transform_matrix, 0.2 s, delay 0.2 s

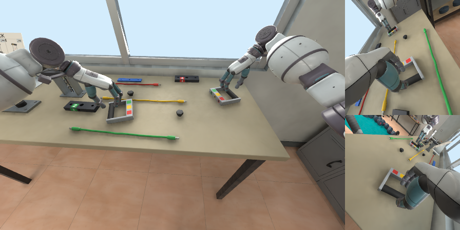R 857 -351 54, 1 0 -100, -22 98 0, 50, tips 21 22 153, 30 93 155, 6 93 155. L 714 274 66, 1 0 -100, -24 97 0, 34, tips 21 -31 153, 30 -85 154, 5 -85 154. Base. Camera 257 -2 440, 71 -2 -71, -3 -100 0
right matrix: -0.976 -0.217 0.009 0.857 -0.217 0.976 -0.001 -0.351 -0.009 -0.003 -1.000 0.054; gripper: 0.050; thumb: 0.021 0.022 0.153; index: 0.030 0.093 0.155; middle: 0.006 0.093 0.155
left matrix: -0.970 -0.242 0.009 0.714 -0.242 0.970 -0.002 0.274 -0.009 -0.004 -1.000 0.066; gripper: 0.034; thumb: 0.021 -0.031 0.153; index: 0.030 -0.085 0.154; middle: 0.005 -0.085 0.154
base: 0.000 0.000 0.000

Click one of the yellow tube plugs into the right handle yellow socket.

right matrix: -0.976 -0.216 -0.016 0.855 -0.217 0.969 0.117 -0.351 -0.010 0.117 -0.993 0.066; middle: 0.006 0.092 0.155
left matrix: -0.899 -0.438 0.009 0.731 -0.438 0.899 -0.007 0.215 -0.005 -0.010 -1.000 0.090; gripper: 0.033; thumb: 0.021 -0.031 0.154
